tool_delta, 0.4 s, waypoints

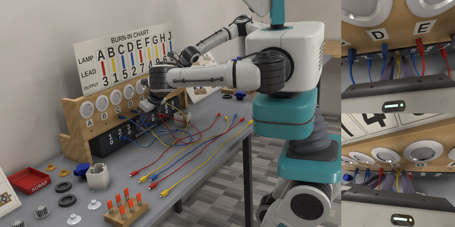R -111 461 1463, -67 74 7, 54 42 73, 26. L -193 550 1353, -46 81 35, 60 0 80, 26. Base. Camera 1393, -4 35 94, 99 11 0

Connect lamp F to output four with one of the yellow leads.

R493513450490503508500 L499497426507500490501 B500500500
